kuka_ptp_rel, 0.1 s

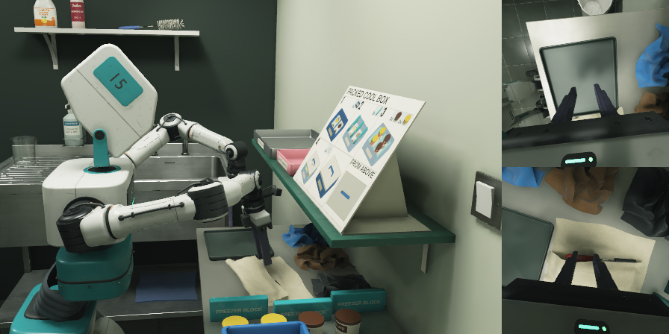R joints 104 12 -102 80 -85 77 -123, 540 -9 50, 20 4 -98, 19 -98 0, 38. L joints 125 37 -123 96 -65 78 -40, 487 212 87, 4 1 -100, 100 4 4, 44. Torso joints 252. Base. Camera 280 -1344 673, 15 96 -24, 99 -15 1

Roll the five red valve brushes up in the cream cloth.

R: PTP_REL {A1 -0.38, A2 0.05, A3 0.21, A4 -0.43, A5 0.25, A6 -0.21, A7 -1.10}
R: GRIP(35.2)
L: PTP_REL {A1 -0.17, A2 -0.03, A3 -0.11, A4 -0.83, A5 0.98, A6 0.40, A7 2.26}
